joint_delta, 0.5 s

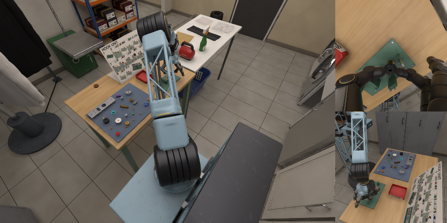R joints 41 60 -21 71 23 53 70, 563 -663 52, -1 0 -100, -72 -70 1, 23, tips 0 -26 158, 30 100 174, 0 20 160, -30 101 174. Torso joints 580. Base. Camera -15 144 864, 36 -47 -81, -80 -60 0

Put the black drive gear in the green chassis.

R502510503500503490498485t500502499i500500500m500495498r500500500 B500500500
